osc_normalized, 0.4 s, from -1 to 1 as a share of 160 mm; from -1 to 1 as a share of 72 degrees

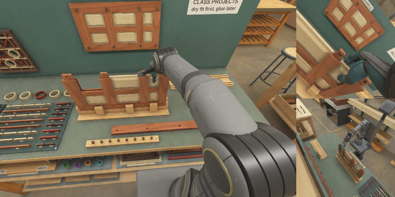R 498 87 1097, 12 1 -99, 99 4 12, 25, tips 12 21 104, 20 58 105, 5 58 105. Base. Head -5 48. Camera 18 152 1493, 67 -6 -74, -9 -100 0

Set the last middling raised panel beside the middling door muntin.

[-0.003, 0.004, 0.092, 0.000, 0.000, 0.000, 0.29, 0.000, 0.000, 0.000, 0.000, 0.000, 0.000, 0.000, 0.000, 0.000, 0.000, 0.000, 0.000, 0.000, 0.000]
